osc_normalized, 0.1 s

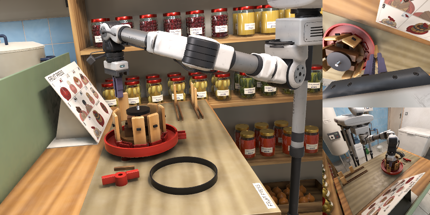R 815 -74 177, 0 0 -100, 50 -86 0, 9. Base. Camera 669 1052 432, 0 -96 -27, -100 2 -8

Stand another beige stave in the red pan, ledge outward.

[-0.022, 0.091, -0.013, -0.001, 0.000, 0.046, 1.00, 0.000, 0.000, 0.000]
